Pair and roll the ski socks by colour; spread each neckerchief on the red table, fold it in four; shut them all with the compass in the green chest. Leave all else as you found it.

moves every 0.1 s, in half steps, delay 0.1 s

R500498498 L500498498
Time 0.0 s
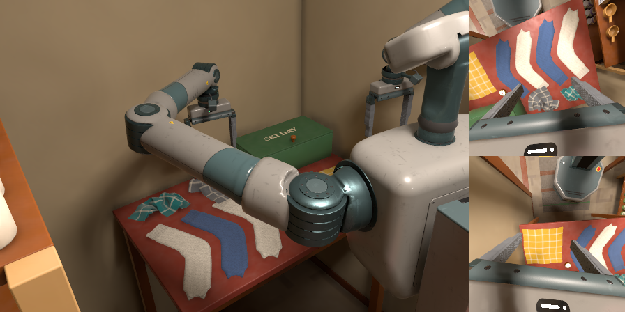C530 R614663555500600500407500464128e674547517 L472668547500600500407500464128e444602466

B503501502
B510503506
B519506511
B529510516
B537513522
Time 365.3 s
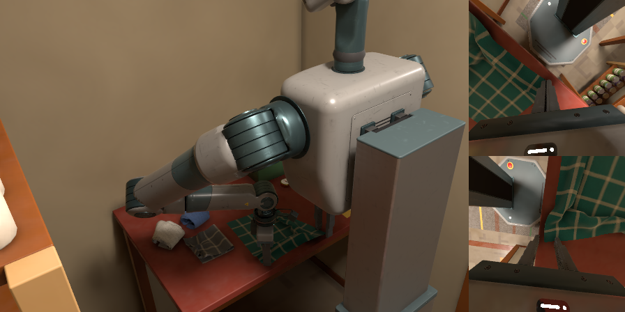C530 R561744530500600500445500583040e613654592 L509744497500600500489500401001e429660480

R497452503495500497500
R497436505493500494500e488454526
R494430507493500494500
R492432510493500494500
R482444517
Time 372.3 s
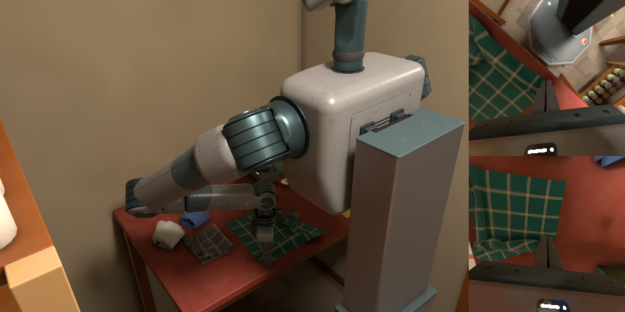C530 R513737562500600500459500591002e583641598 L509744497500600500489500401001e429660480

R511476515500540500500
R515482517500542500500
R520488523500542500500
R521490527500544500500
R524492530500544500500
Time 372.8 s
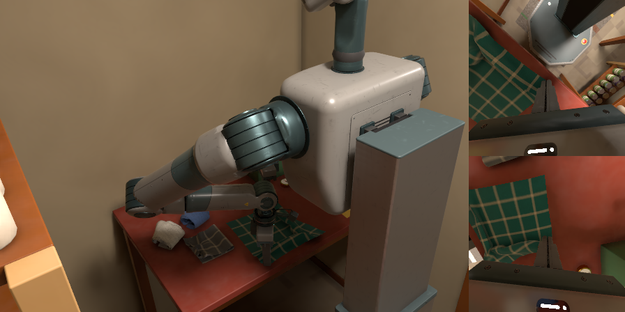C530 R515733566500600500487500599002e588640599 L509744497500600500489500401001e429660480

R524494532500544500500
R526496532500544500500
R524498532500544500500
R522500531500544500500
R520504529500546500500
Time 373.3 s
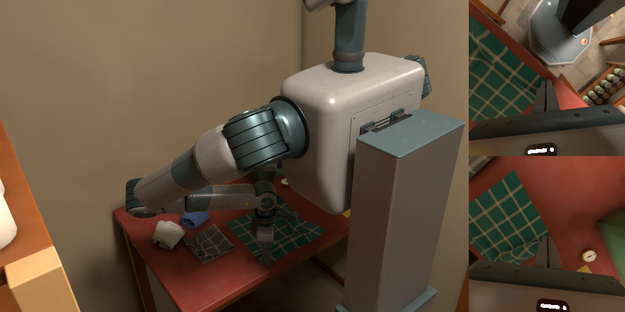C530 R520733573500600500519501598001e596641599 L509744497500600500489500401001e429660480

R518510529500546500500
R518518529500546500500e521508496
R516524528500544500500
R516526528502542500500
R515526526502540500500
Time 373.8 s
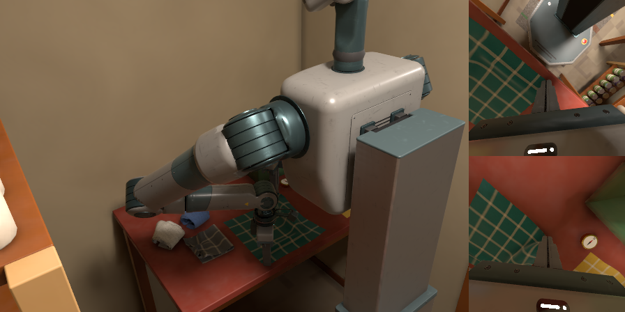C530 R523736579500600499549501587001e602642599 L509744497500600500489500401001e429660480

R513526523502540500500
R512524521500538500500
R510524519500536500500
R507522516500532500500
R505520513502528500500
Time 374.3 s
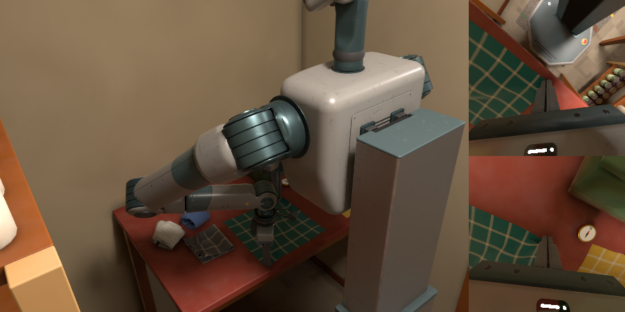C530 R526741584500600499569501572001e605646597 L509744497500600500489500401001e429660480

hold
R503506503500510500500
R502500500
hold
hold
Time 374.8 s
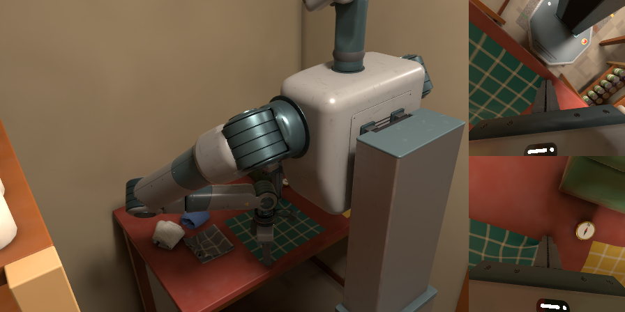C530 R527744586500600499578501563001e606648596 L509744497500600500489500401001e429660480

R497498503
R496498507
R496496511
R497496514500500500507
R499496512
R503498513502500500517 L498498498500500500510
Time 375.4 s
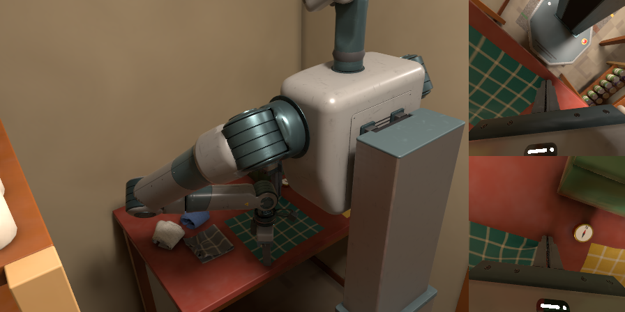C530 R526743587500600499578501563004e606647596 L509744497500600500489500401001e429660480

R510498512 L499498496500500500507
R512498511502500500509 L500498492500500500512
R512498509500500500500 L501500488
R509494506500500500503 L499500484500500500516
R507484504500496500500 L498500481
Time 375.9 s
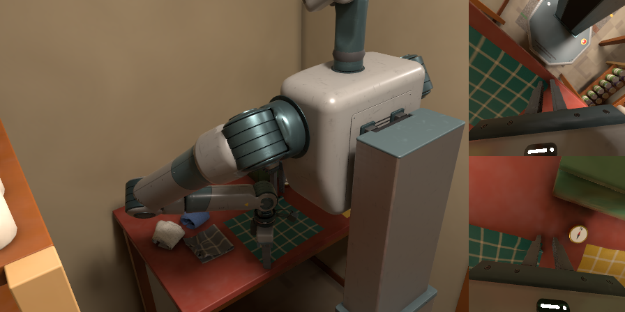C530 R527743590499600500578500563030e607647597 L509744496500600500489500401019e428660479

R504472501500492500500 L498498481500500500506
R502454498500486500500 L498498483
R503440495500482500503 L499496487
R503432495500478500500 L497486493
R504436493500474500500e502460517 L498470498498500498500
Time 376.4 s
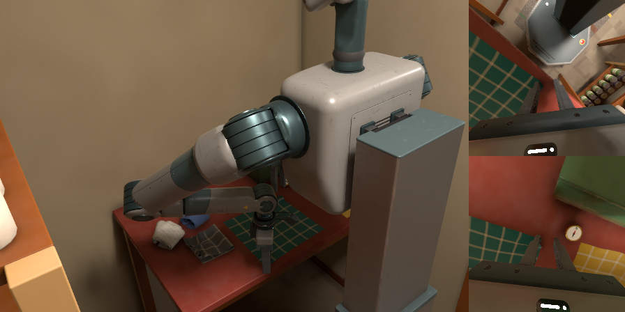C530 R528736591499600500573501569036e609643598 L509744493500600500489500401037e428661477

R507448487500472498500 L497450503497500497500e484466519
R511458478498470498500 L494438507495500497500
R517466467498466498500 L494436507495500497500
R524468456498462500503 L494444507495500497500
R531470441498458500500 L496460507495498497500
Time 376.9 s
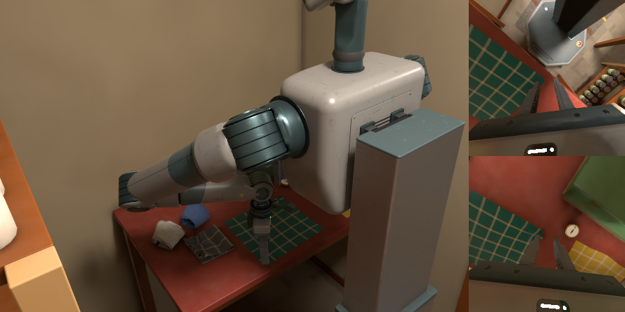C530 R530726587500600500557500582036e611637601 L508734494502600497489497401037e425655480

R536472430496456499500 L497476505496494499500
R537474422497454497500 L499486506496490499500
R540478419497452497500 L500490508498486500500
R542480417497452497500e507490504 L502492509498480500500
R542484417494452499500 L504492509498476500500
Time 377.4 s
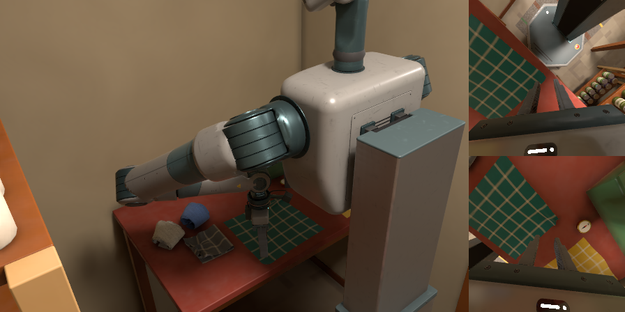C530 R537721574501600498531501595039e614634601 L507730495503600495494495400037e423651481

R540486421494454499500 L504492509498472502500
R537492424494454499500 L504494509498470502500
R536498428496454499500 L506494511498466502500
R533504431496454499500 L508496512498466502503
R533510431496452501500 L508494510498464502500
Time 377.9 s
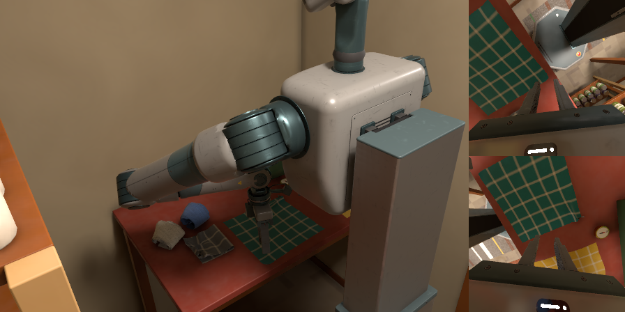C530 R545719559502600496497504600039e616634601 L508728498504600494514493401037e424653481

R533516431496452501500e491512496 L508496510498466502500
R533520431494452501500 L508496510500466502500
R533522433496454501500 L508496510500468502500
R530524437496456501500 L507496508500470502500
R529524441496460501500 L505496507500472502500
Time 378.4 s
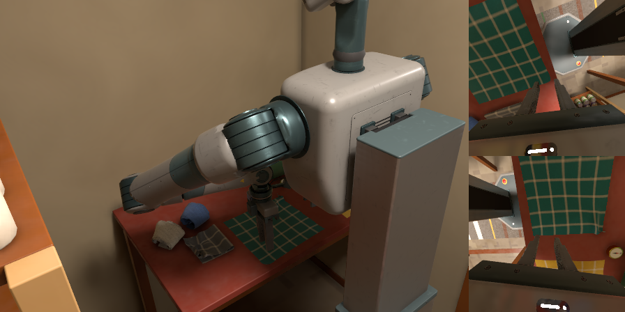C530 R552723544503600494461507592039e614637600 L510727501504600493539492408040e426657480

R523522450496464501500 L505498505498476502500e503504503
R519518459498470500500 L505498505498482502500
R512510472498480500500 L503498503500488500500
L502498500500494500500
hold
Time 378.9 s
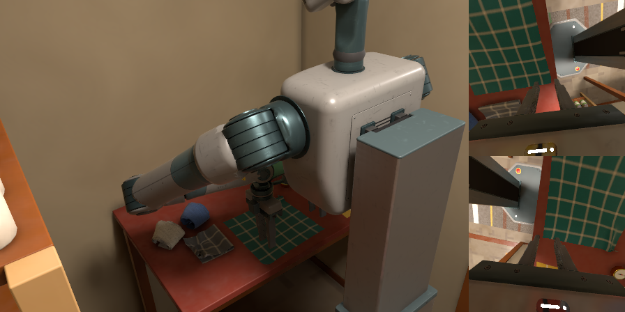C530 R557727536505600493442509581039e612642599 L511727502505600493552491415040e427658480

hold
hold
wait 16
R501518496503500503500 L503518495503500503500
R499538494507500506500 L506538493507500506500
R498558491512500509500e498542479 L508560490513500507500
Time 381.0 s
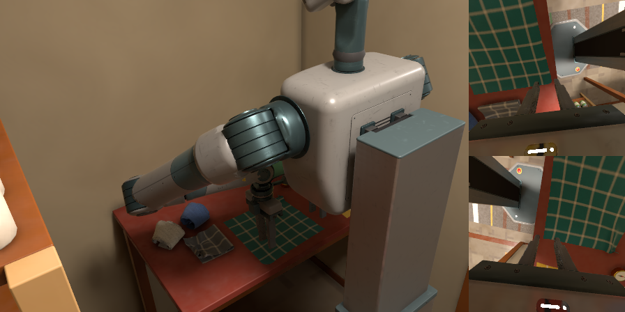C530 R557729535504600493441508581039e612642598 L511728502504600493553492415040e428658480

R496566491514500509500e495546476 L508566491514500509500
R496564491512500509500 L506566491513500507500
R497556493509500506500 L506556493511500506500
R499542496 L503542495
R498530498503500503500 L503530497
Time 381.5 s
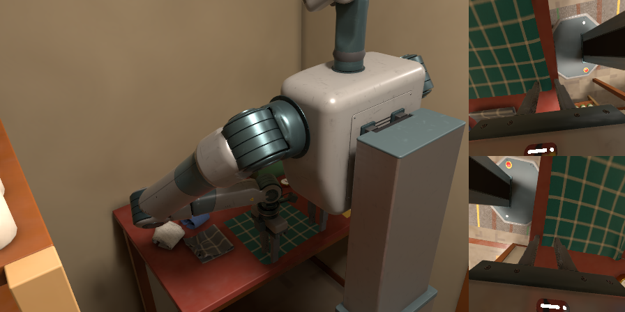C530 R556741534499600501441499581039e612651594 L512741500499600501553502415040e432666476

R500520498 L500518498
R500512498 L500512500
R500506498 L500506498
hold
hold
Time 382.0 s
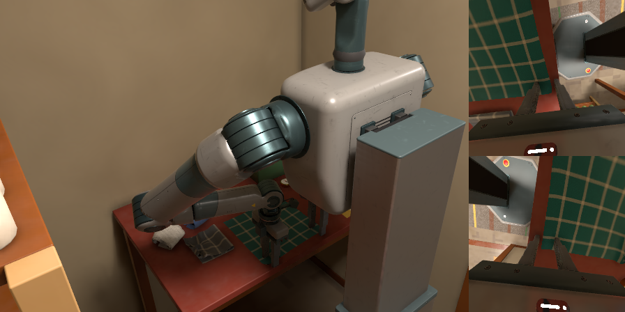C530 R556745534498600502441497581039e612654592 L512745500498600502553503415040e433668474

R498500502500500500497 L500500500500500500497
R497500503500500500494 L497500503500500500494
R494500507 L494500507
R494500507500500500496 L494500509500500500495
R494500507 L494500507
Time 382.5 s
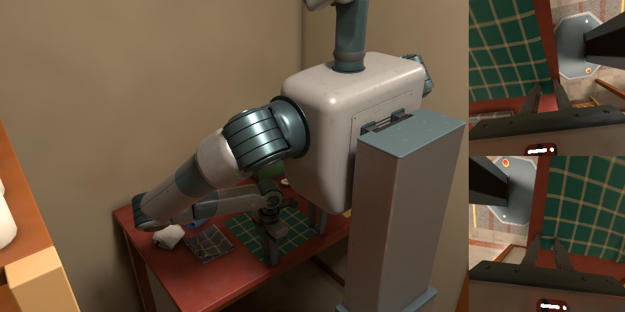C530 R555745534498600502441497581028e612654592 L512745501498600502553503415028e433668474

R497500505500500500495 L495500505500500500495
R497500505
R499500504500500500495 L497500503500500500495
R497500503 L497500503
R497500503500500500495 L495500503500500500495
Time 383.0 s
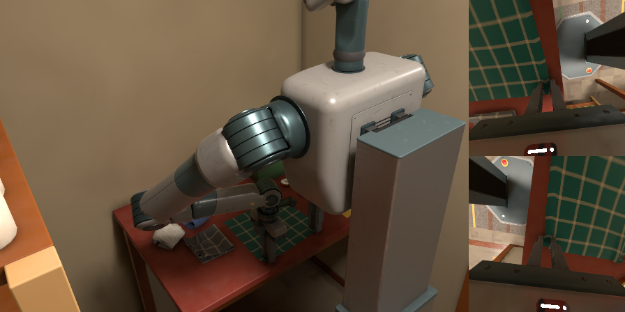C530 R555745536498600502441497581019e612653593 L511745502498600502553503415019e432667475

R497500503 L495500503
R497500503500502500496 L495500503500500500496
R497500503 L497500503
R497500503500500500497 L497500503
hold
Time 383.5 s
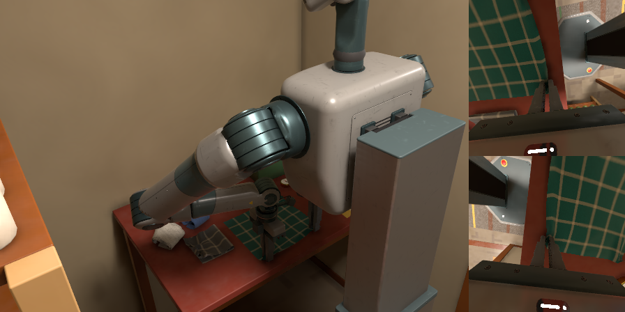C530 R554745537498600502442497581004e612653593 L510745503498600502553503415010e432666475

R500502500500500500505
hold
R500500500500500500497 L500500498500500500497
hold
R500502500500500500505
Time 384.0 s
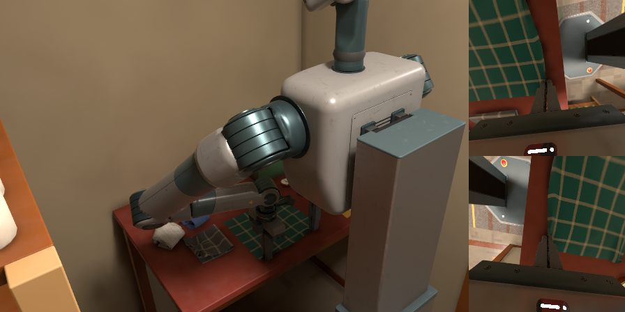C530 R554745537498600502441498581002e612652593 L510745504498600502553502415004e432666475

L500500500500500500504
R500500500502500500495 L500500500502500500495
hold
hold
L498500498500500500500
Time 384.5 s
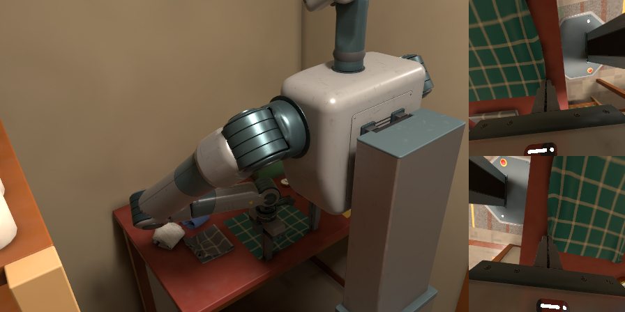C530 R554745537498600502441497581002e612652593 L510745504498600503553503415002e432666475

hold
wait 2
R500486500497500497500 L500486500496500499500
R499472504495500495500 L497470503495500497500
R497456505493500494500e491464523 L497454505491500494500
R494448507493500494500e489458524 L494448507490500492500
